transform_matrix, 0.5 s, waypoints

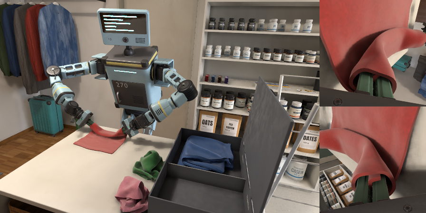R 388 -103 837, -8 79 -61, 20 -58 -79, 3. L 396 80 840, -8 -80 -60, -18 -58 80, 3. Base. Camera 1453 667 1467, -90 -28 -35, -31 95 4
right matrix: 0.977 0.200 -0.079 0.388 0.184 -0.582 0.792 -0.103 0.112 -0.788 -0.605 0.837; gripper: 0.003
left matrix: 0.981 -0.176 -0.085 0.396 -0.173 -0.579 -0.797 0.080 0.091 0.796 -0.598 0.840; gripper: 0.003
base: 0.000 0.000 0.000

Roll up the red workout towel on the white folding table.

right matrix: 0.996 0.030 -0.090 0.393 0.090 -0.596 0.798 -0.104 -0.030 -0.802 -0.596 0.837; gripper: 0.000
left matrix: 0.995 -0.010 -0.099 0.401 -0.086 -0.598 -0.797 0.079 -0.051 0.801 -0.596 0.840; gripper: 0.000
